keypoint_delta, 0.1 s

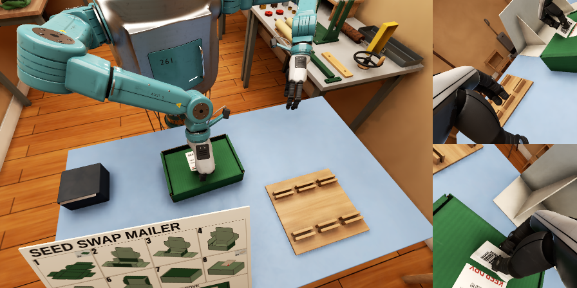R -38 569 304, -12 97 22, 19 24 -95, 0, tips 15 39 125, 21 50 125, 4 54 124. L 244 484 523, -2 98 -21, 9 21 97, 64, tips 15 -7 124, 21 -86 125, 4 -86 126. Base. Camera 667, 0 82 57, 100 0 0

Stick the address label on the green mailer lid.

R485504539520512439520502438t500499500i500501501m500501500 L500500499t500500500i500500500m500500500 B500500500
